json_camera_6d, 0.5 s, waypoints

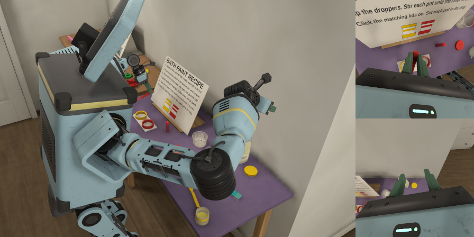R 314 -47 1115, 62 13 78, 66 45 -60, 50. L -152 -156 1775, 44 77 46, 9 48 -87, 13. Base. Camera 1127, 0 -79 -61
{"right": {"position": [0.314, -0.047, 1.115], "rotation": [0.426, -0.885, -0.189, 0.662, 0.447, -0.602], "gripper": 0.050}, "left": {"position": [-0.152, -0.156, 1.775], "rotation": [0.895, -0.423, -0.139, 0.089, 0.476, -0.875], "gripper": 0.013}, "base": [0.000, 0.000, 0.000]}

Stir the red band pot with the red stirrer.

{"right": {"position": [0.314, -0.046, 1.116], "rotation": [0.426, -0.885, -0.189, 0.662, 0.447, -0.602], "gripper": 0.050}, "left": {"position": [-0.223, -0.157, 1.873], "rotation": [0.958, -0.265, 0.113, 0.245, 0.541, -0.805], "gripper": 0.000}, "base": [0.000, 0.000, 0.000]}
